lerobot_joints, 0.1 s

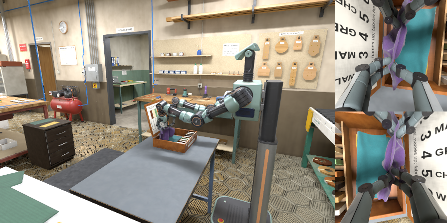R joints 48 -16 58 5 -94 11, 669 -20 933, 17 31 -94, 98 0 17, 0, tips 0 -5 146, 12 8 148, -12 7 147. L joints 50 -9 56 10 -95 6, 684 83 937, 17 -30 -94, -98 1 -18, 0, tips 0 5 143, 12 -7 145, -12 -6 145. Torso joints 724. Base. Camera 14 1407 1458, 41 -88 -24, -91 -42 0
{"right_j1.pos": 48.5, "right_j2.pos": -16.2, "right_j3.pos": 57.5, "right_j4.pos": 5.4, "right_j5.pos": -93.7, "right_j6.pos": 10.6, "right_grip.pos": 0, "right_thumb_x.pos": 0.0, "right_thumb_y.pos": -4.7, "right_thumb_z.pos": 146.4, "right_index_x.pos": 11.5, "right_index_y.pos": 7.9, "right_index_z.pos": 147.8, "right_middle_x.pos": -11.5, "right_middle_y.pos": 6.7, "right_middle_z.pos": 147.5, "left_j1.pos": 50.5, "left_j2.pos": -9.5, "left_j3.pos": 56.5, "left_j4.pos": 9.9, "left_j5.pos": -95.2, "left_j6.pos": 6.4, "left_grip.pos": 0, "left_thumb_x.pos": 0.0, "left_thumb_y.pos": 5.5, "left_thumb_z.pos": 143.0, "left_index_x.pos": 11.5, "left_index_y.pos": -6.6, "left_index_z.pos": 145.1, "left_middle_x.pos": -11.5, "left_middle_y.pos": -6.1, "left_middle_z.pos": 145.2, "t1.pos": 723.8, "forward.pos": 0.0, "left.pos": 0.0, "turn_left.pos": 0.0}

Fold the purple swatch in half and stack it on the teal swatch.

{"right_j1.pos": 50.4, "right_j2.pos": -15.9, "right_j3.pos": 55.9, "right_j4.pos": 6.4, "right_j5.pos": -96.2, "right_j6.pos": 11.8, "right_grip.pos": 0, "right_thumb_x.pos": 0.0, "right_thumb_y.pos": 11.4, "right_thumb_z.pos": 138.0, "right_index_x.pos": 11.5, "right_index_y.pos": -5.1, "right_index_z.pos": 142.1, "right_middle_x.pos": -11.5, "right_middle_y.pos": -5.7, "right_middle_z.pos": 142.0, "left_j1.pos": 51.4, "left_j2.pos": -9.4, "left_j3.pos": 56.4, "left_j4.pos": 10.3, "left_j5.pos": -98.6, "left_j6.pos": 7.5, "left_grip.pos": 0, "left_thumb_x.pos": 0.0, "left_thumb_y.pos": -1.7, "left_thumb_z.pos": 139.7, "left_index_x.pos": 11.5, "left_index_y.pos": 0.3, "left_index_z.pos": 142.0, "left_middle_x.pos": -11.5, "left_middle_y.pos": 0.4, "left_middle_z.pos": 142.2, "t1.pos": 723.9, "forward.pos": 0.1, "left.pos": 0.2, "turn_left.pos": 0.0}
